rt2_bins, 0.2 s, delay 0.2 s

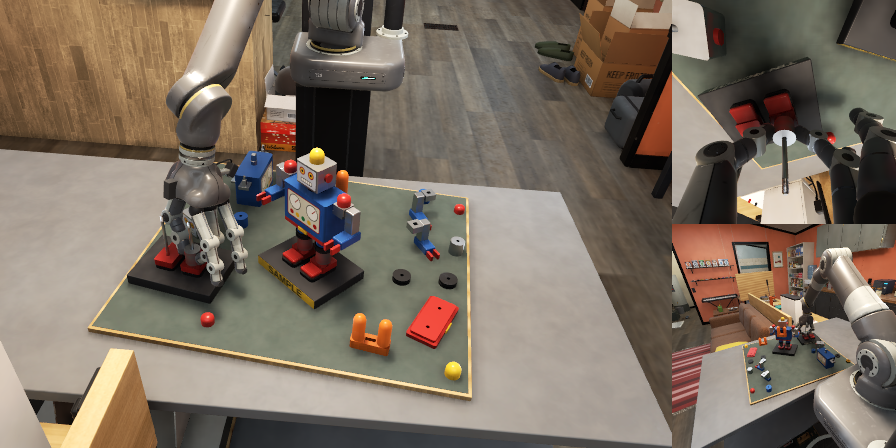R 724 -224 84, 19 -10 -98, 55 83 2, 22, tips 0 -23 176, 30 94 176, 0 22 178, -30 95 176. Base. Camera 1499 43 752, -80 -1 -60, -4 100 5

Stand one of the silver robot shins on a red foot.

0 128 128 128 128 128 128 206 128 126 128 128 128 128 128 132 128 128 128 128 128 128 128
